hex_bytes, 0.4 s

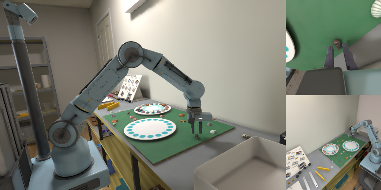R 217 337 698, -1 100 -1, 98 1 -19, 22. Camera 1221, -2 20 98, 100 9 0

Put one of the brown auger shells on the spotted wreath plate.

7E67FC925800801855B24
